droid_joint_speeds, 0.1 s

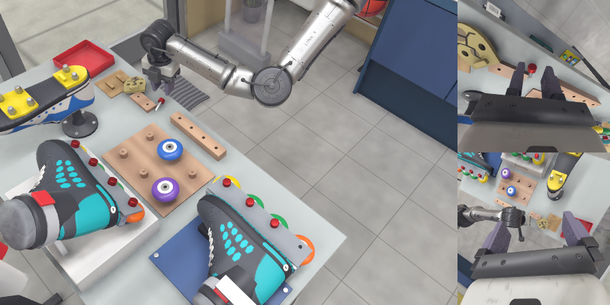R joints 68 50 -38 127 -104 88 33, 485 -192 391, 54 43 -72, 56 -82 -7, 94. L joints 52 4 -69 88 50 -103 93, 465 -66 50, 0 1 -100, -36 93 0, 32. Torso joints 382. Camera 988 645 865, -47 -39 -79, -69 72 6

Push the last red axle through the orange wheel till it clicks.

[0.00, 0.00, 0.00, 0.00, 0.00, 0.00, 0.00, 0.00, -0.04, 0.01, -0.02, -0.04, -0.04, 0.06, -0.03, 0.66, 0.000]
